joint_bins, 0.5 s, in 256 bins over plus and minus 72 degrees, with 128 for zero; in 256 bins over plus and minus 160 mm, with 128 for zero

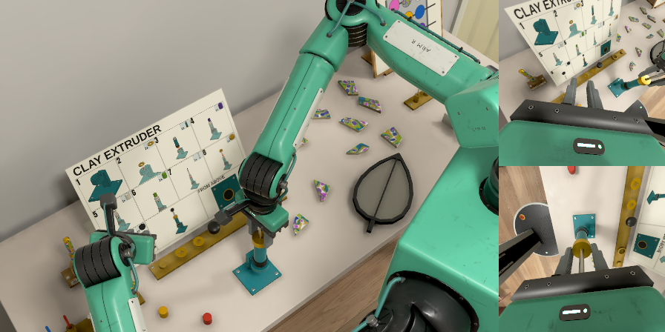R joints 99 9 -114 108 -88 66 18, 446 46 963, 0 0 -100, 98 -18 0, 36. L joints 36 48 -25 109 -99 75 -24, 609 238 1057, 34 -62 -71, -87 -49 1, 20. Torso joints 706. Base. Camera 64 618 2044, 37 -51 -78, -81 -58 0

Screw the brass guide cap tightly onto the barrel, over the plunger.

129 128 127 129 128 127 235 66 128 128 128 128 128 128 128 46 128 128 128 128
